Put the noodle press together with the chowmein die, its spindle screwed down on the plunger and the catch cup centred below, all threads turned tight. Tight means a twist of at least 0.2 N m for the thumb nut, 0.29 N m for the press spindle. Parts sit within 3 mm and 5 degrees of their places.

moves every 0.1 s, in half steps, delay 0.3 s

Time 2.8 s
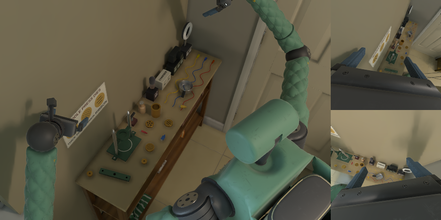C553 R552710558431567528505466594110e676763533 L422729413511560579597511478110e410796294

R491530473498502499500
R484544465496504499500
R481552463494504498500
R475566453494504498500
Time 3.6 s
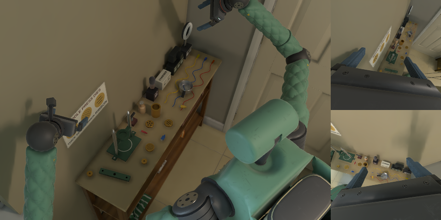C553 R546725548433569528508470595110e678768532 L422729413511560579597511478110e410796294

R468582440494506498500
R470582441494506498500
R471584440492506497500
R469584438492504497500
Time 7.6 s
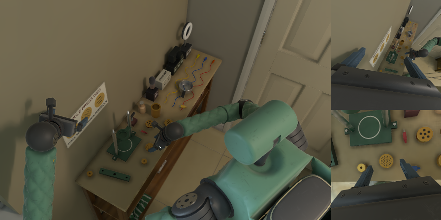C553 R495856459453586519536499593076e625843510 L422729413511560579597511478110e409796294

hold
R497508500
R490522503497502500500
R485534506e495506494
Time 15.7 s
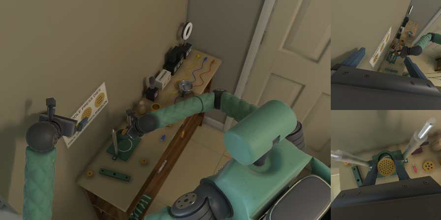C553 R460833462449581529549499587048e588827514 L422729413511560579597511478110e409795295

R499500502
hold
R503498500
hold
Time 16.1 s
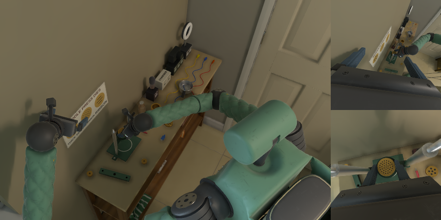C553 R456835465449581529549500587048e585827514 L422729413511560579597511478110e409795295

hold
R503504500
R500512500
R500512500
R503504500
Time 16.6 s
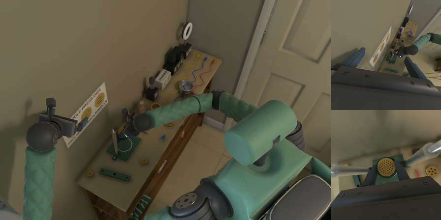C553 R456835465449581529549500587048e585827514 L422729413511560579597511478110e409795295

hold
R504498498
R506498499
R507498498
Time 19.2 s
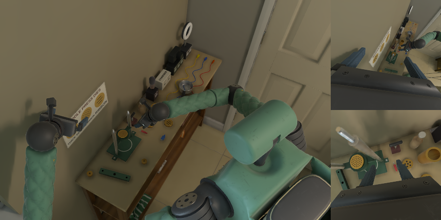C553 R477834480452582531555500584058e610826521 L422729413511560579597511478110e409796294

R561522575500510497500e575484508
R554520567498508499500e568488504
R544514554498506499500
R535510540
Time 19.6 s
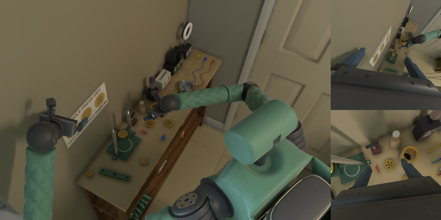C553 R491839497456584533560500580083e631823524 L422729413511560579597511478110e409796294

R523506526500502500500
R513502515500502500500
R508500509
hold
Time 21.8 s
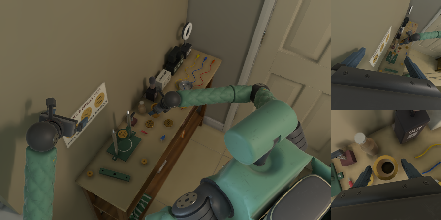C553 R497858519460585535566500575083e643825522 L422729413511560579597511478110e409796294

hold
hold
hold
hold
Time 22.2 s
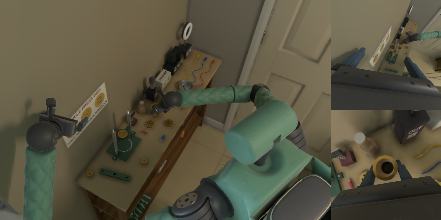C553 R497858519460585535566500575055e643825522 L422729413511560579597511478110e409796294

hold
R503484500
R502468497
R497446485e480482513
R491432465500496500500
R485434438502494501500
R476446416500492503500
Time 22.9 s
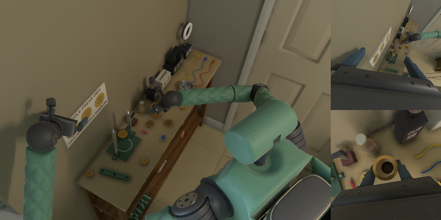C553 R497856518461585535566500575055e642824523 L422729413511560579597511478110e409796294

R471452404499492502500
R466452403500492500500
R462452402500492500500
R457450406500490500500
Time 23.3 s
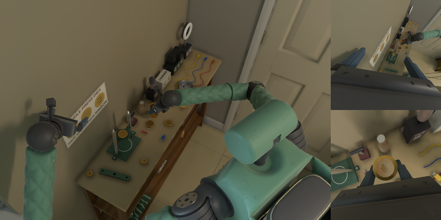C553 R494844506459585534563500578055e634822524 L422729413511560579597511478110e409796294

R450452414500490500500
R445452414500492500500
R440452421499492502500e393484488
R436452423500492503500e395450502
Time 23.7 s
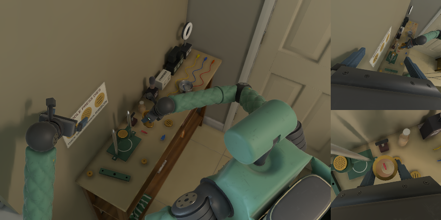C553 R487836489458585531559500581055e616824523 L422729413511560579597511478110e409796294

R435460437502492501500e403446501
R440472454500492500500e419470488
R443490479e441492482
R450502502e463498486
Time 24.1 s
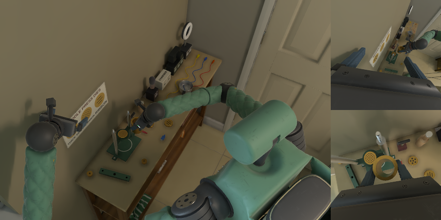C553 R472825469455585528553500585055e594820521 L422729413511560579597511478110e409796294

R466508512
R481506511
R494500508
R499496504
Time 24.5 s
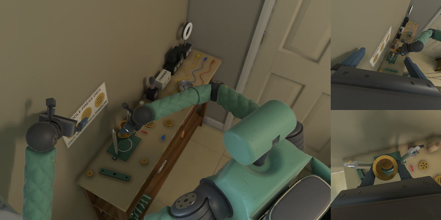C553 R459824463455585526550499587055e581815519 L422729413511560579597511478110e409795295

hold
hold
hold
R504502498
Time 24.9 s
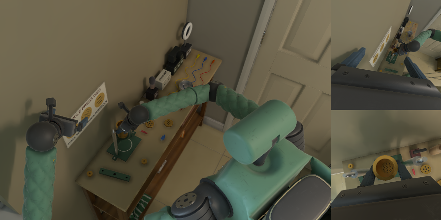C553 R455825465455585526550500587055e580816518 L422729413511560579597511478110e409795294

R504510498
R506512499502498501500
R504510501
R503504500
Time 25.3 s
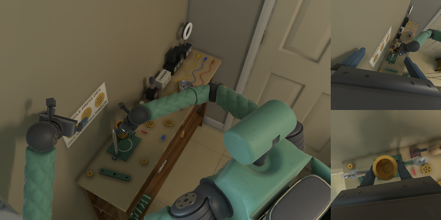C553 R455827465455585526550500587055e580816518 L422729413511560579597511478110e409795294

R504500498
hold
hold
R503494500
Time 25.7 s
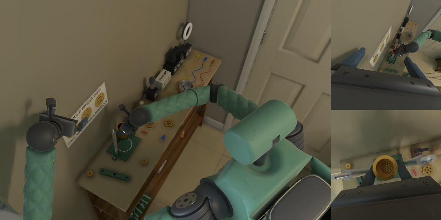C553 R455829465454585526549499587055e581817518 L422729413511560579597511478110e409795294

hold
R503498500500500500510
hold
hold
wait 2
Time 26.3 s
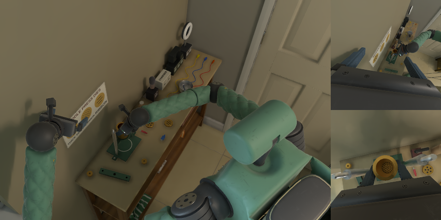C553 R455830465454585526549499587055e581817518 L422729413511560579597511478110e409795294

hold
R508486496
R515474494
R525460491
R535452491
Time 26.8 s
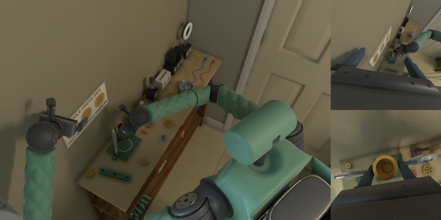C553 R455830465454585526549499587065e581817518 L422729413511560579597511478110e409795294

R548460507499502502500
R555480527499504502500
R568498550500506500500
R571508565500506500500
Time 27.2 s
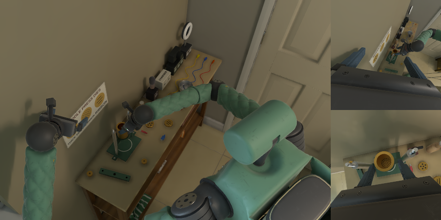C553 R461821463454585526549499587065e582815519 L422729413511560579597511478110e409795295

R567518577500506500500
R556524581502506501485
R540528586502508501500
R529534593500508500500
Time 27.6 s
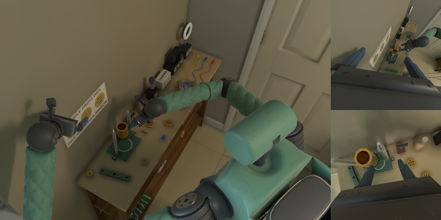C553 R473821473455585528552500585065e597815524 L422729413511560579597511478110e409795295

R516536593500506500500
R510538591502506501500
R504538589502506501500
R502532580502506501500e523496503
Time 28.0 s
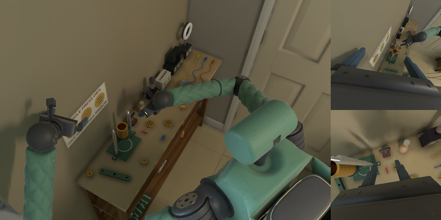C553 R482828491456584530556500583050e615815528 L422729413511560579597511479110e409796294

R500526566
R499520550500504500500
R501512534
R501504518
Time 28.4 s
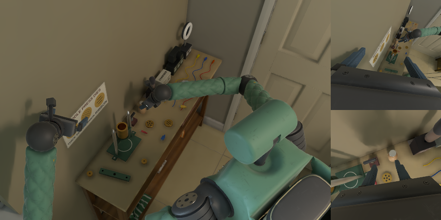C553 R483836511457584533560500580050e625815528 L422729413511560579597511478110e409796294

R503502510
R502500504
hold
hold
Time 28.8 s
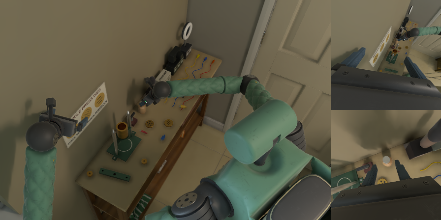C553 R482840519457584533561500579050e627814529 L422729413511560579597511478110e409796294

R498508503500500503500
R491520508
R486532515
R483536515
R487528513
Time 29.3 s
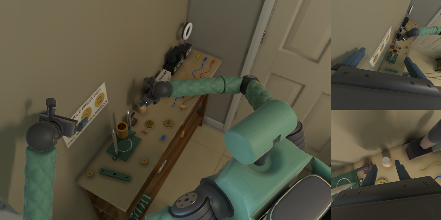C553 R482841520457584534561500579050e627815528 L422729413511560579597511478110e409796294

R492516507
R498508503
R500502500
R502498501
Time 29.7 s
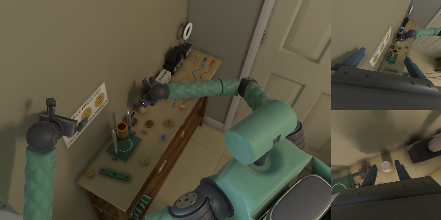C553 R478848522457584533561500579050e625818527 L422729413511560579597511478110e409796294

R502498501500500500462
hold
hold
hold
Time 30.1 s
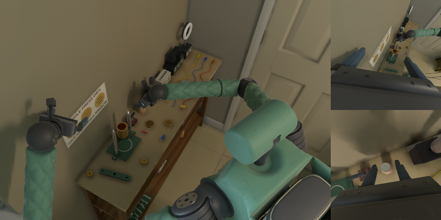C553 R477850523457584534561500579050e625818527 L422729413511560579597511478110e409796294

hold
hold
R503484500
R504468498
R507444491500498500500
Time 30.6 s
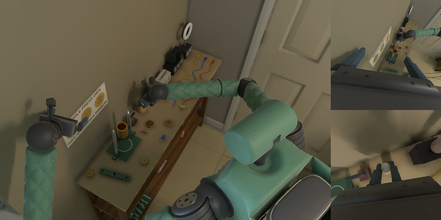C553 R477850523457584534561500579023e625818527 L422729413511560579597511478110e409796294

R512426479500496500500
R518414463500494500500e492466517
R524412450500490500500
R525408441500488500500
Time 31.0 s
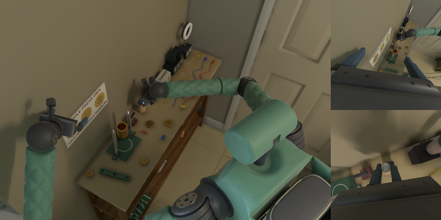C553 R478846523457584533561500579023e624816528 L422729413511560579597511478110e409796294

R521412437500488500500
R513414431500486500500
R504420430500486500500
R495422425500486500500
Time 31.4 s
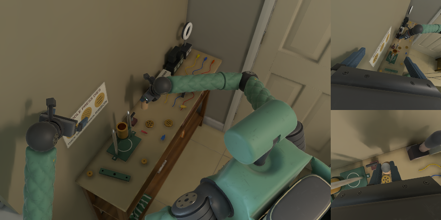C553 R482826513454584531556500583023e624809531 L422729413511560579597511478110e409796294

R486426423500488500500
R480428418499488502500
R475432418499488502500
R468440420500486500500
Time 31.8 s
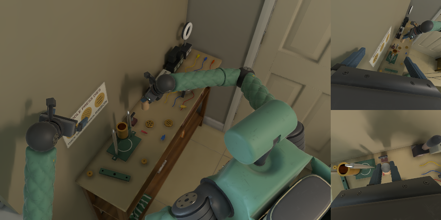C553 R482809498452583526547500588023e617803533 L422729413511560579597511478110e409796294

R461446419500486500500
R451462426500486500500
R444484439500486500500
R439508455499488502500
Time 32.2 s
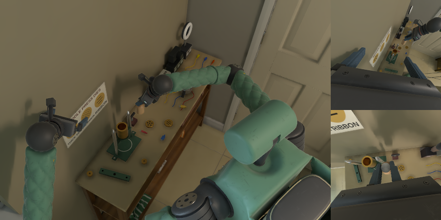C553 R476795480449583521538500592023e601798532 L422729413511560579597511478110e409796294

R438530472499490502500
R449540484500492500500
R466538492500494500500
R484528495
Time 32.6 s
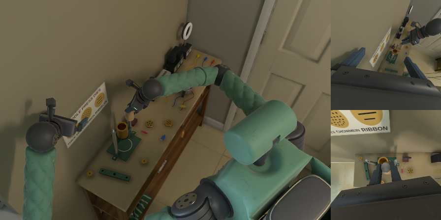C553 R464791467448584516529500596023e584796528 L422729413511560579597511478110e409796295

R497518498
R503508500
R503504500
hold
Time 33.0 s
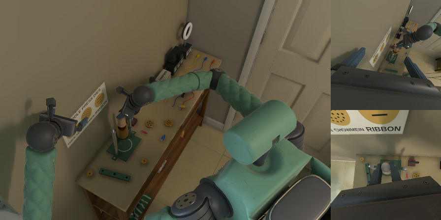C553 R455800464447584514525500597023e579800525 L422729413511560579597511478110e409795295

hold
hold
hold
R503506500
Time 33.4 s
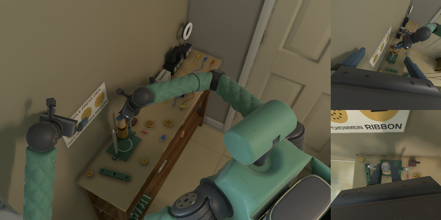C553 R455802464447584514525500597023e580801525 L422729413511560579597511478110e409795294

R503516500
R503522500
R503524500
R503538500
R503550500
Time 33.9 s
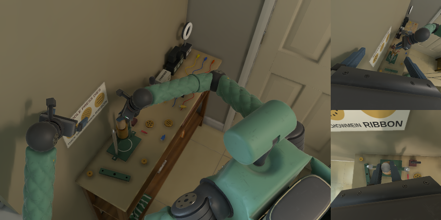C553 R455804464447584514525500597023e580802525 L422729413511560579597511478110e409795294

R504554498e513526493
R503546500
R503532500
R503518500
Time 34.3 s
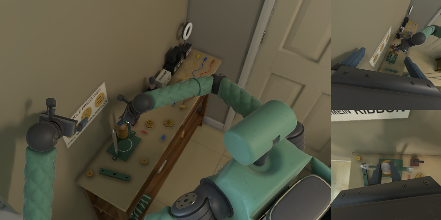C553 R455814464447584514525500597023e583807524 L422729413511560579597511478110e409796295

R503506500
R503502500
hold
hold
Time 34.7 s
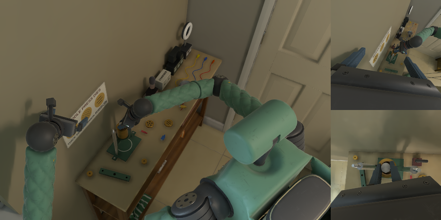C553 R455820464447584514525500597023e585810523 L422729413511560579597511478110e409795294

R503488500
R503478500
R503464500
R504458498
R504454498
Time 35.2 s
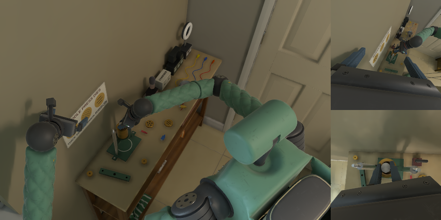C553 R455820464447584514525500597023e585810523 L422729413511560579597511478110e409795294

R503454500
R503454500
R503460500
R503468500
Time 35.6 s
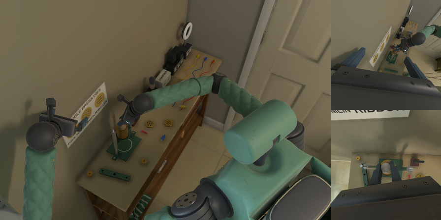C553 R455811464447584514525500597023e583806524 L422729413511560579597511478110e409795294

R503478500
R503486500
hold
R503494500
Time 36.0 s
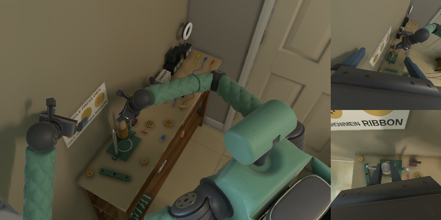C553 R455804464447584514525500597023e581802525 L422729413511560579597511478110e409795294

hold
hold
hold
R504506498
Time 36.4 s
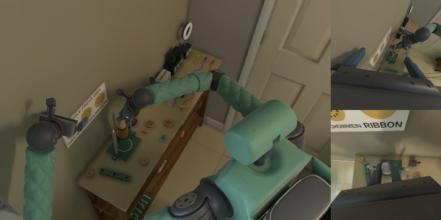C553 R455803464447584514525500597023e580801525 L422729413511560579597511478110e409795294

R504514498
R503520500
R503526500
R503540500
R503550500
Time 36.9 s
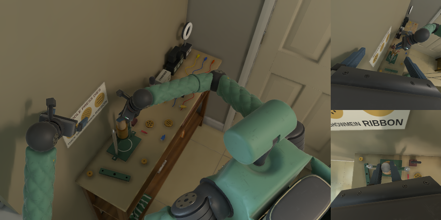C553 R455805464447584514525500597023e581802525 L422729413511560579597511478110e409795294

R503548500
R503540500
R504526498
R504514498
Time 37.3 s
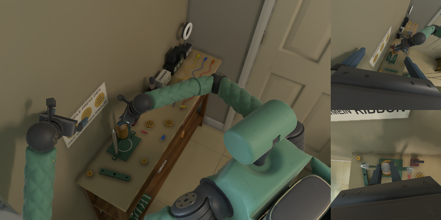C553 R455814464447584514525500597023e583807524 L422729413511560579597511478110e409795294

R503506500
R503502500
hold
hold
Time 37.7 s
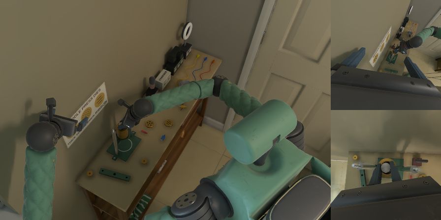C553 R455820464447584514525500597023e585810523 L422729413511560579597511478110e409795294

R503492500
R503480500
R503464500
R504456498
